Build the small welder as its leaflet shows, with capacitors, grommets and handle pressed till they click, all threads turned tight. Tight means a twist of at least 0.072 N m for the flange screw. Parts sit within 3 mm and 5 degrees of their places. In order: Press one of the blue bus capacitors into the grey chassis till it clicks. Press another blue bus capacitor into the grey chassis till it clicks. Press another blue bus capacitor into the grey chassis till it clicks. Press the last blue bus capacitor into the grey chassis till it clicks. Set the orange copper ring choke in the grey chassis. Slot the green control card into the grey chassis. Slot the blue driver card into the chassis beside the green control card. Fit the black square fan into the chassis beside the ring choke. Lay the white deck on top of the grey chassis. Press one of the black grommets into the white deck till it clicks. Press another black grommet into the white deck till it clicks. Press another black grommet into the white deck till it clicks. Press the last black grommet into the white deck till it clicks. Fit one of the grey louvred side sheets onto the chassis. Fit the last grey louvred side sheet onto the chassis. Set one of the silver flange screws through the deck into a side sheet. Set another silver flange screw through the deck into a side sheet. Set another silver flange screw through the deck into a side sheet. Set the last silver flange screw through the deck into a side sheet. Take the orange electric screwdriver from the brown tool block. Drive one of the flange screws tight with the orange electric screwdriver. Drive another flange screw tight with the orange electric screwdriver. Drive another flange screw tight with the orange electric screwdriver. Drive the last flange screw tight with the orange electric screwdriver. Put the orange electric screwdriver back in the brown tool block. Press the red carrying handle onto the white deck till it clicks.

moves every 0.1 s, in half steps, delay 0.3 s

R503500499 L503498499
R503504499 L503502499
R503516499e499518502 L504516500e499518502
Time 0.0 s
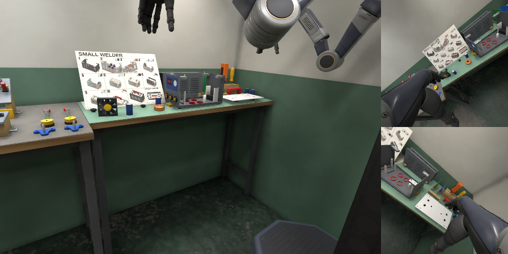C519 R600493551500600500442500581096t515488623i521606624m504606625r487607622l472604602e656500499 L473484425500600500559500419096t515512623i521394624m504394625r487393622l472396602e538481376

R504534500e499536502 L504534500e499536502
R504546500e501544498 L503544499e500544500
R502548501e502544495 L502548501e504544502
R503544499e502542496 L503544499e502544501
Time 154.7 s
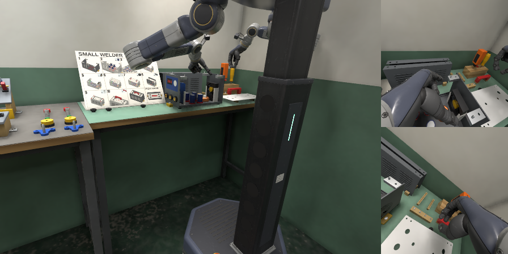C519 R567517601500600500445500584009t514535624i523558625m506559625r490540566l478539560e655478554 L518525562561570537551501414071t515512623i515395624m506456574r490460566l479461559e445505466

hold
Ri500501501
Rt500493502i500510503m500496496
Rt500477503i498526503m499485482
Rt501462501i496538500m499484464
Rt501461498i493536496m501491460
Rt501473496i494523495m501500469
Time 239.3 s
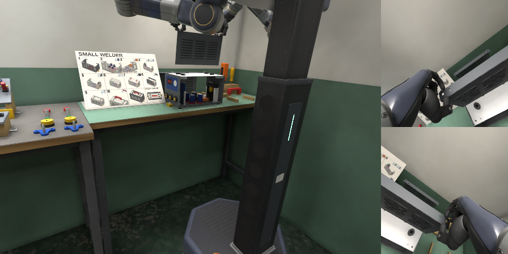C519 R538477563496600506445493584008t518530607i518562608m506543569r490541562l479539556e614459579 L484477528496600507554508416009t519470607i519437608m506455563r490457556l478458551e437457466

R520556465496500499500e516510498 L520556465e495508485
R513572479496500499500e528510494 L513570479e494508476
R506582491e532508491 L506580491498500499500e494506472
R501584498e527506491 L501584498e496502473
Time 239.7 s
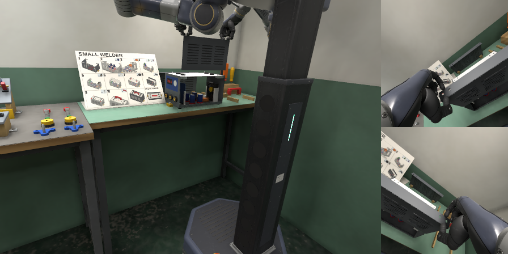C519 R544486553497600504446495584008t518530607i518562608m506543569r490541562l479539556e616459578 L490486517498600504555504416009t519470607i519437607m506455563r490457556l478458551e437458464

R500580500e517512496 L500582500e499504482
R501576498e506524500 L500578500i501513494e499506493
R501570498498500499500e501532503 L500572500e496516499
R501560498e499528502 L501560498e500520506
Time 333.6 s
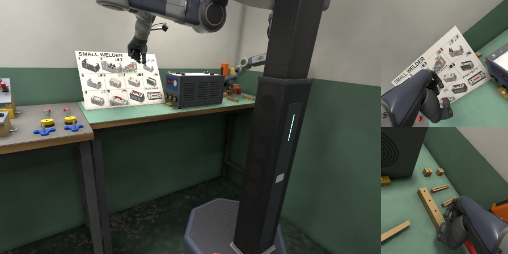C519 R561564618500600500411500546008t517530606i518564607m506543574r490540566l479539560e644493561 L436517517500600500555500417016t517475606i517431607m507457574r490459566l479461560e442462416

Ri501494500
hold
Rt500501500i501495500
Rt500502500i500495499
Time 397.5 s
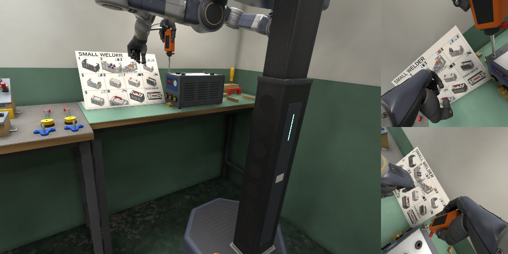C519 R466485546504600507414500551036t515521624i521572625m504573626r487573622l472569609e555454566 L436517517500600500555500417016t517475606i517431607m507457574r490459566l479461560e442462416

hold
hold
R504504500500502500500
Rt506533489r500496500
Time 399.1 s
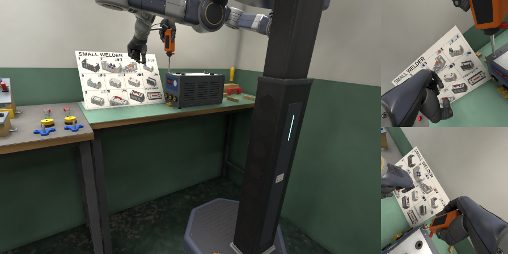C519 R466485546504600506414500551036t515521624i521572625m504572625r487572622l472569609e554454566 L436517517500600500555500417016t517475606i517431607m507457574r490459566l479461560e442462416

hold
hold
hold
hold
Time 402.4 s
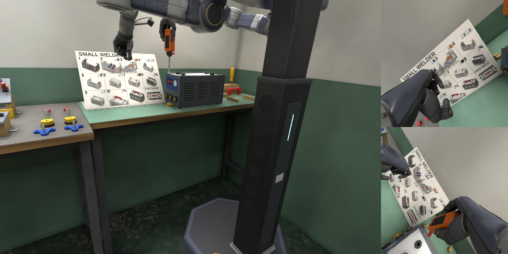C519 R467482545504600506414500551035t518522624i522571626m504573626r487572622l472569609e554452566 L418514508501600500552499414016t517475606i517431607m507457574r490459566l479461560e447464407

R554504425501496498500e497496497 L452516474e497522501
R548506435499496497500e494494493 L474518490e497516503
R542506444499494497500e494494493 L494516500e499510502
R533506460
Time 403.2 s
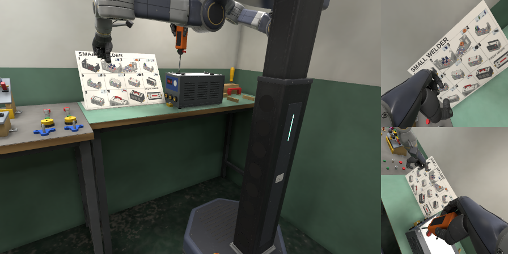C519 R484479520503600507411499546034t519522624i521571625m503572626r487571622l472569609e553448564 L403517499500600500548500412016t517475606i517431607m507457574r490459566l479461560e448470406

hold
hold
hold
hold
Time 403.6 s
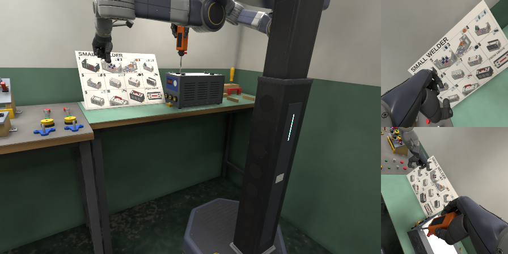C519 R484481519503600507411500546034t518523624i521571625m503572626r487571622l472569609e553448564 L403517499500600500548500412016t517475606i517431607m507457574r490459566l479461560e448470406

hold
hold
hold
hold
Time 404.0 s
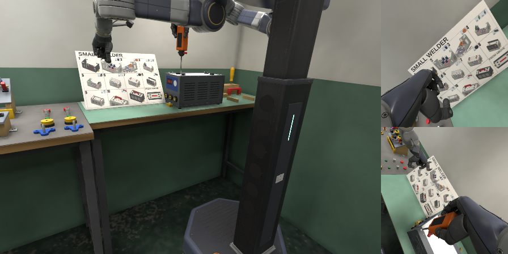C519 R484481519503600507411500546034t518523624i521571625m503572626r487571622l472569609e553448564 L403517499500600500548500412016t517475606i517431607m507457574r490459566l479461560e448470406

L504498500
hold
hold
hold
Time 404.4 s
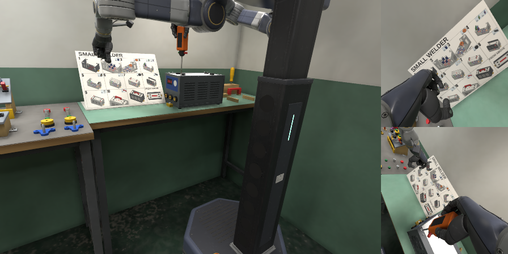C519 R484481519503600507411500546034t518523624i521571625m503572626r487571622l472569609e553448564 L403517499500600500548500412016t517475606i517431607m507457574r490459566l479461560e448470406

R504504501t497532489m502489496r500496499
hold
hold
hold
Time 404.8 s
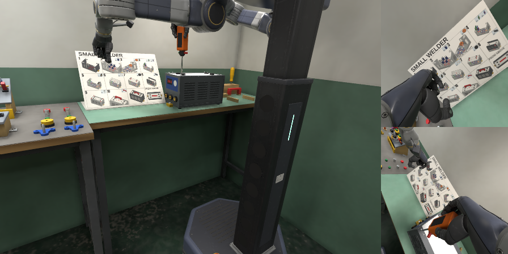C519 R484481519504600506411500546034t518523624i521571625m503572626r487571622l472569609e553448564 L403517499500600500548500412016t517475606i517431607m507457574r490459566l479461560e448470406

hold
hold
hold
hold
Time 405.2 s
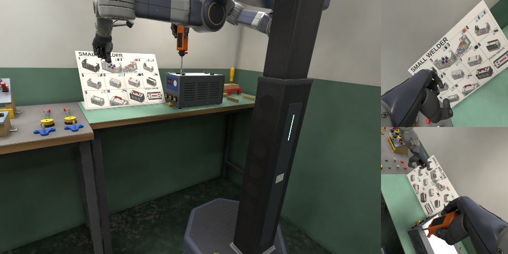C519 R484481519504600506411500546035t517523624i521571625m504573626r487572622l472569609e553448564 L403517499500600500548500412016t517475606i517431607m507457574r490459566l479461560e448470406

hold
R502504501498500499500
R499506502
R499506502498500499500
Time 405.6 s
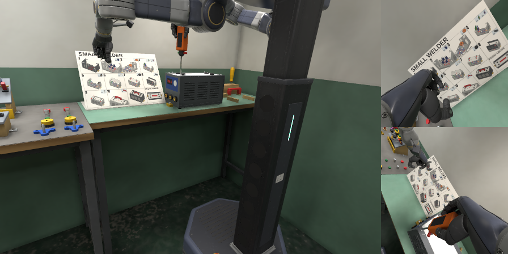C519 R484481519503600506411500546035t517523624i521571625m504573626r487572622l472569609e553449564 L403517499500600500548500412016t517475606i517431607m507457574r490459566l479461560e448470406

hold
R504506500
R504510500
R504512500
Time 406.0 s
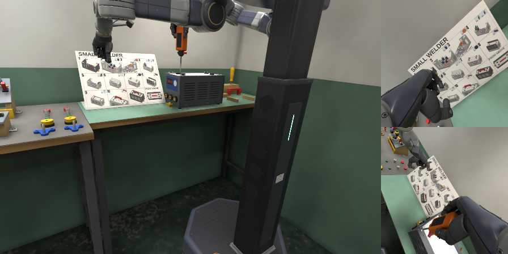C519 R483481519503600505411501546035t517522624i521571625m504573626r487572622l472569609e553449564 L403517499500600500548500412016t517475606i517431607m507457574r490459566l479461560e448470406

R504514501
R504516501 L502498501
R503518503
R505520504
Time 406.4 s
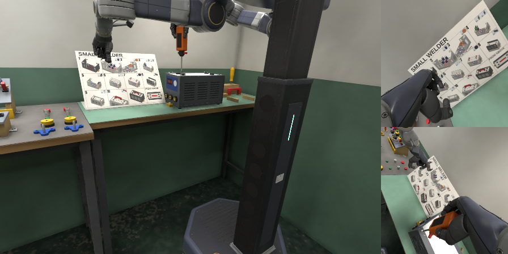C519 R483481519503600505411501546034t517523624i521571625m504573626r487572622l472569609e553449564 L403517499500600500548500412016t517475606i517431607m507457574r490459566l479461560e448470406

Rt501532489m500489497r501495499
R506520502
hold
hold
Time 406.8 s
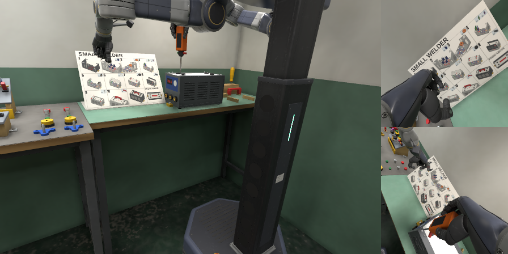C519 R483481519503600505411500546034t517523624i521571625m504573625r487572622l472569609e553450564 L403517499500600500548500412016t517475606i517431607m507457574r490459566l479461560e448470406

hold
hold
hold
hold
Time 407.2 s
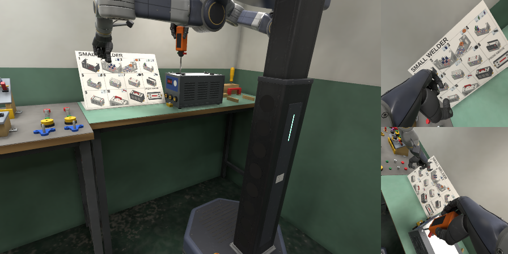C519 R483482519503600505411500546034t518523624i521571625m503573625r487571621l472569609e553450564 L403517499500600500548500412016t517475606i517431607m507457574r490459566l479461560e448470406

hold
hold
hold
hold
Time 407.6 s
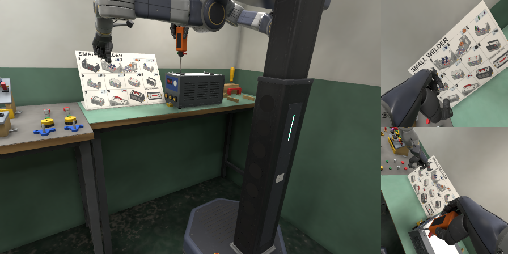C519 R483482519503600505411500546034t518523624i521571625m503573625r487571621l472569609e553450564 L403517499500600500548500412016t517475606i517431607m507457574r490459566l479461560e448470406

hold
hold
hold
hold
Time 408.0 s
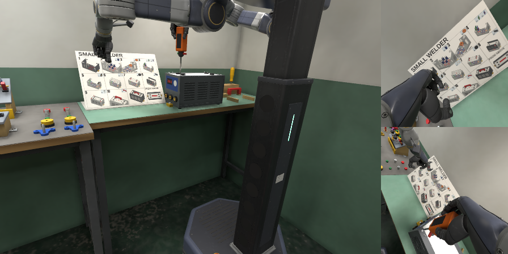C519 R483482519503600505411500546034t518523624i521571625m503573625r487571621l472569609e553450564 L403517499500600500548500412016t517475606i517431607m507457574r490459566l479461560e448470406

hold
hold
hold
hold
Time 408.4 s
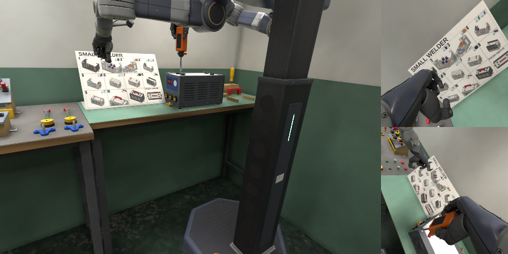C519 R483482519503600505411500546034t518523624i521571625m503573625r487571621l472569609e553450564 L403517499500600500548500412016t517475606i517431607m507457574r490459566l479461560e448470406

hold
hold
hold
hold
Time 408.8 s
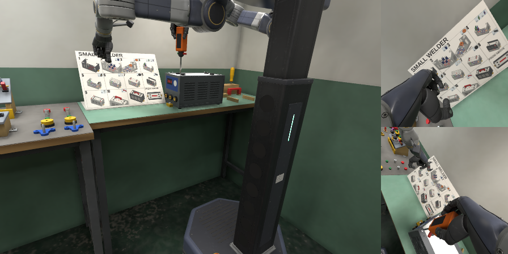C519 R483482519503600505411500546034t518523624i521571625m503573625r487571621l472569609e553450564 L403517499500600500548500412016t517475606i517431607m507457574r490459566l479461560e448470406

hold
hold
hold
hold
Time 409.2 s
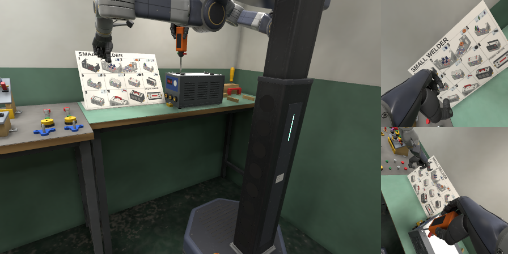C519 R483482519503600505411500546034t518523624i521571625m503573625r487571621l472569609e553450564 L403517499500600500548500412016t517475606i517431607m507457574r490459566l479461560e448470406

hold
hold
hold
hold
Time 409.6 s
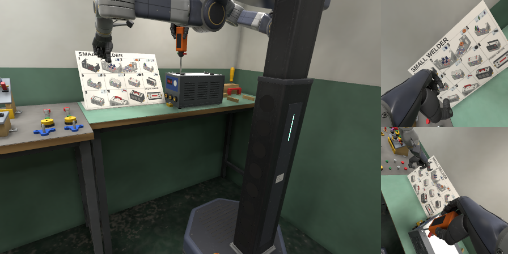C519 R483482519503600505411500546034t518523624i521571625m503573625r487571621l472569609e553450564 L403517499500600500548500412016t517475606i517431607m507457574r490459566l479461560e448470406

hold
hold
hold
hold
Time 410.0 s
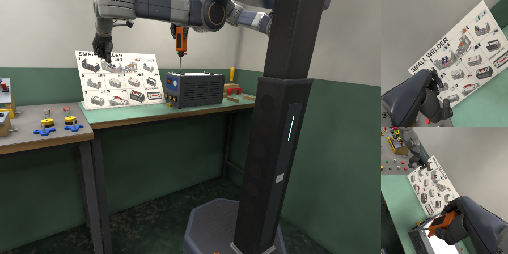C519 R483482519503600505411500546034t518523624i521571625m503573625r487571621l472569609e553450564 L403517499500600500548500412016t517475606i517431607m507457574r490459566l479461560e448470406

hold
R506518502499502497500
hold
hold
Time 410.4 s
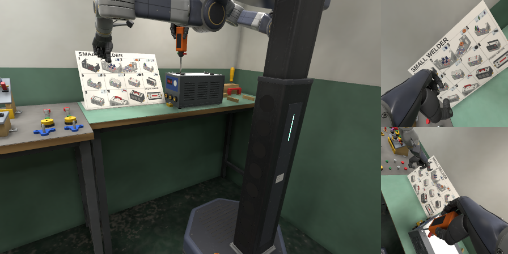C519 R483482519503600505411500546034t518523624i521571625m503573625r487571621l472569609e553450564 L403517499500600500548500412016t517475606i517431607m507457574r490459566l479461560e448470406

hold
hold
hold
hold
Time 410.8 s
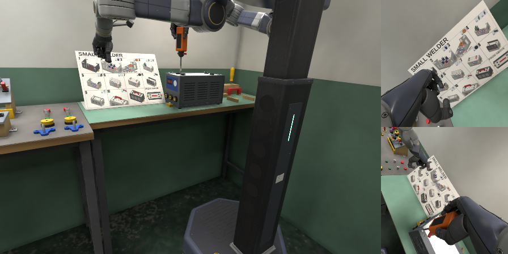C519 R483482519503600505412500547034t518523624i521571625m503573625r487571621l472569609e553450564 L403517499500600500548500412016t517475606i517431607m507457574r490459566l479461560e448470406

hold
hold
hold
hold
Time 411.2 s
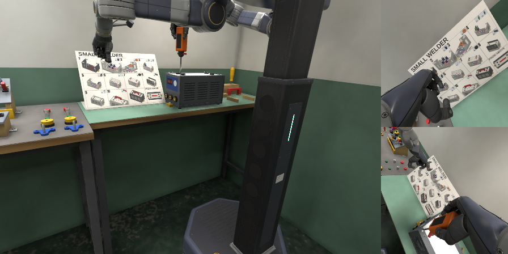C519 R483482519503600505412500547034t518523624i521571625m503573625r487571621l472569609e553450564 L403517499500600500548500412016t517475606i517431607m507457574r490459566l479461560e448470406

R503520503
R503520503501502498500
R506520502
hold
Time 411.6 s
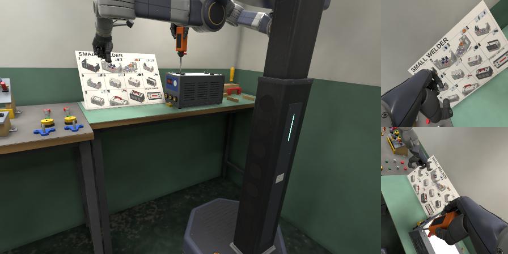C519 R483482519503600505412500547034t518523624i521571625m503573625r487571621l472569609e553450564 L403517499500600500548500412016t517475606i517431607m507457574r490459566l479461560e448470406

hold
hold
hold
hold
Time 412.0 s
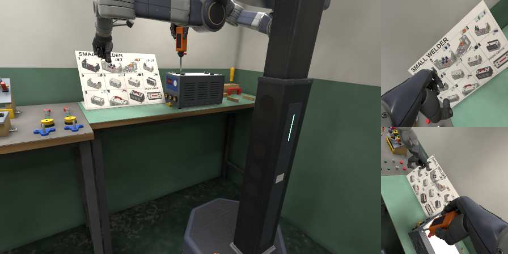C519 R483482519502600505412500548034t518523624i521571625m503573625r487571621l472569609e553450564 L403517499500600500548500412016t517475606i517431607m507457574r490459566l479461560e448470406

hold
hold
hold
hold
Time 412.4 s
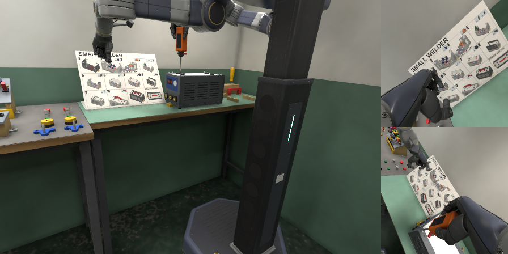C519 R483482519502600505412500548034t518523624i521571625m503573625r487571621l472569609e553450564 L403517499500600500548500412016t517475606i517431607m507457574r490459566l479461560e448470406

hold
R506520502500502496500
hold
hold
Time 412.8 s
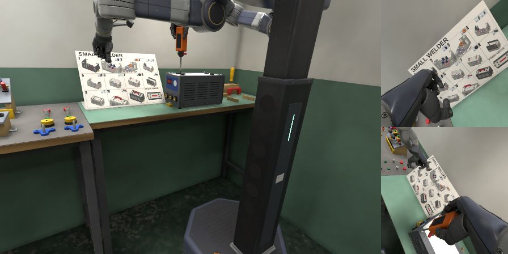C519 R483482519502600505412500548034t518523624i521571625m503573625r487571621l472569609e553450564 L403517499500600500548500412016t517475606i517431607m507457574r490459566l479461560e448470406

hold
hold
hold
hold
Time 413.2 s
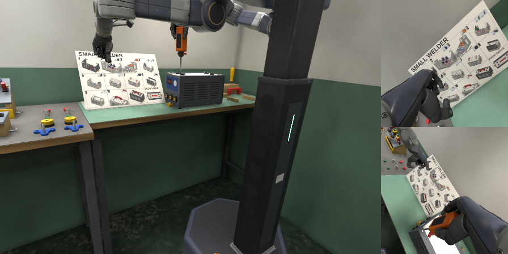C519 R483482519503600505413500548034t518523624i521571625m503573625r487571621l472569609e552450564 L403517499500600500548500412016t517475606i517431607m507457574r490459566l479461560e448470406

hold
hold
hold
hold
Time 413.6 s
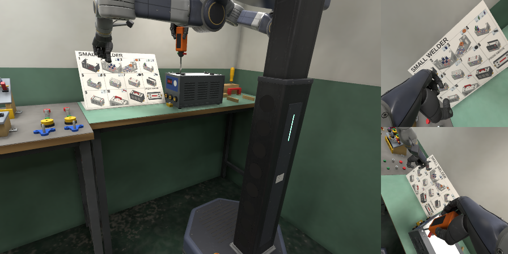C519 R483482519503600505413500548034t518523624i521571625m503573625r487571621l472569609e552450564 L403517499500600500548500412016t517475606i517431607m507457574r490459566l479461560e448470406

hold
hold
hold
hold
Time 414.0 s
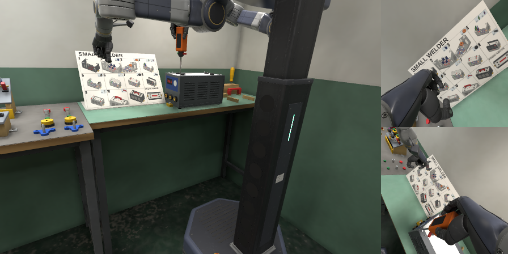C519 R483482519503600505413500548034t518523624i521571625m503573625r487571621l472569609e552450564 L403517499500600500548500412016t517475606i517431607m507457574r490459566l479461560e448470406

hold
hold
R505520504499502497500
hold
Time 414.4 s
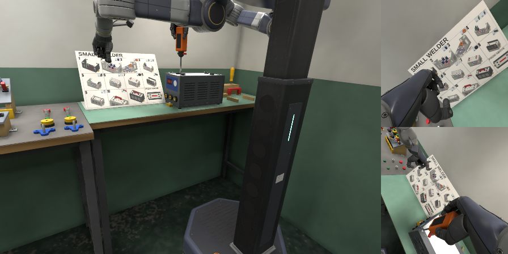C519 R483482519503600505413500548034t518523624i521571625m503573625r487571621l472569609e552450564 L403517499500600500548500412016t517475606i517431607m507457574r490459566l479461560e448470406

hold
hold
hold
hold
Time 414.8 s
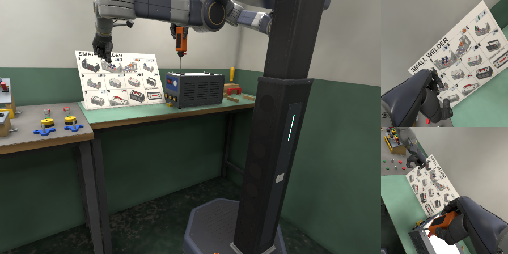C519 R483482519503600505413500549034t518523624i521571625m503573625r487571621l472569609e552450564 L403517499500600500548500412016t517475606i517431607m507457574r490459566l479461560e448470406

hold
hold
hold
hold
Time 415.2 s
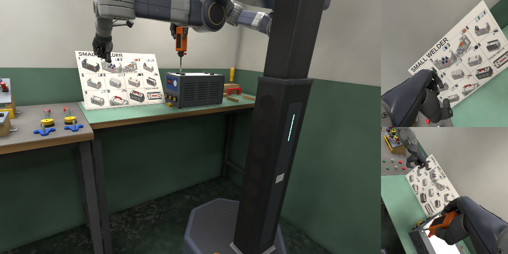C519 R483482519503600505413500549034t518523624i521571625m503573625r487571621l472569609e552450564 L403517499500600500548500412016t517475606i517431607m507457574r490459566l479461560e448470406

hold
hold
hold
R506522502501502498500
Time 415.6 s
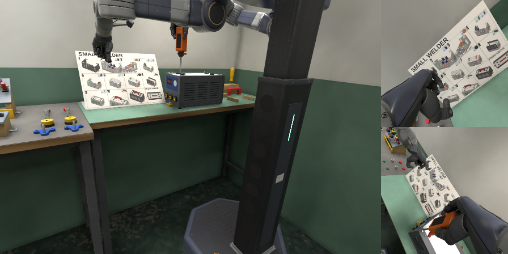C519 R483482519503600505413500549034t518523624i521571625m503573625r487571621l472569609e552450564 L403517499500600500548500412016t517475606i517431607m507457574r490459566l479461560e448470406

hold
hold
R506522502500500496500
hold
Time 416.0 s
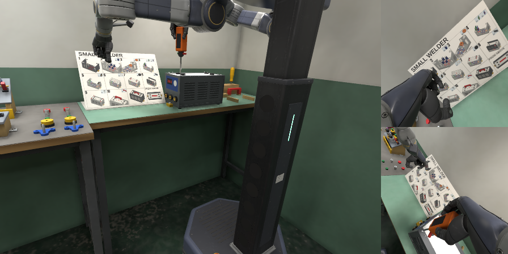C519 R483482519502600505413500550034t518523624i521571625m503573625r487571621l472569609e552450563 L403517499500600500548500412016t517475606i517431607m507457574r490459566l479461560e448470406

hold
hold
hold
hold
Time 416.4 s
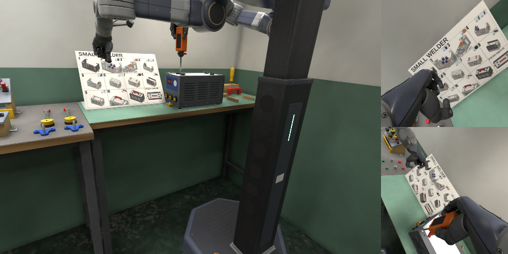C519 R483482519503600505413500550034t518523624i521571625m503573625r487571621l472569609e552450563 L403517499500600500548500412016t517475606i517431607m507457574r490459566l479461560e448470406

hold
R507522503499502497500
hold
hold
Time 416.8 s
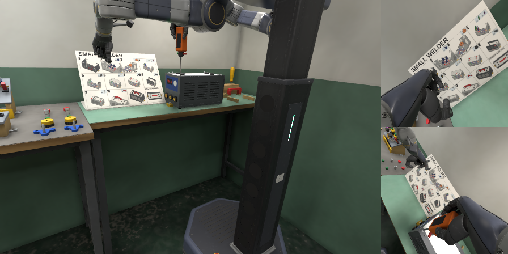C519 R483482519503600505413500550034t518523624i521571625m503573625r487571621l472569609e552450563 L403517499500600500548500412016t517475606i517431607m507457574r490459566l479461560e448470406

hold
hold
hold
hold
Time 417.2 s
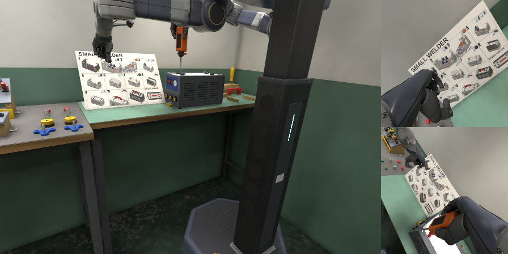C519 R483482519503600505414500551034t518523624i521571625m503573625r487571621l472569609e552450563 L403517499500600500548500412016t517475606i517431607m507457574r490459566l479461560e448470406

hold
hold
hold
hold
